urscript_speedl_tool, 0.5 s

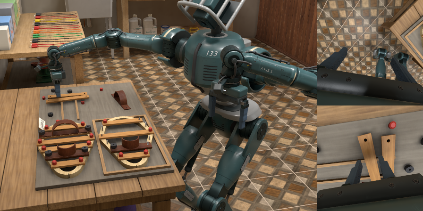R -503 786 1915, 0 100 0, -33 0 94, 42. L 222 581 1200, 0 100 0, -69 0 72, 110. Base. Camera 855, 0 41 91, 100 0 0

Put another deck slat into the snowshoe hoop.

speedl(in_tool([-0.001, 0.000, 0.060, 0.00, 0.00, 0.00]), a=5) # right
rq_move(158) # right
speedl(in_tool([0.000, 0.000, 0.000, 0.00, 0.00, 0.00]), a=5) # left
rq_move(0) # left
set_base([0.000, 0.000, 0.000])
